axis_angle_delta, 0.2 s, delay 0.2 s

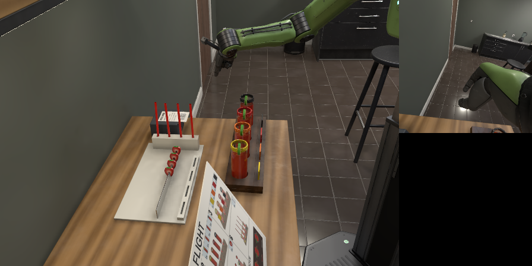R 369 -576 1069, 19 -33 -93, -72 -68 9, 9, tips 15 30 125, 16 64 126, 6 44 74, -10 40 66. Base. Camera 942 612 1644, -31 -78 -55, -91 41 -6

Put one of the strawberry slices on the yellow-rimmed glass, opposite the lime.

position: -0.2 0.0 0.1; rotation: 0.01 -0.77 0.64 0.3; gripper: 1.0; thumb: 0.0 0.0 0.0; index: 0.0 0.0 0.0; middle: 0.0 0.0 0.0; ring: 0.0 0.0 0.0
base: 0.3 0.0 0.8
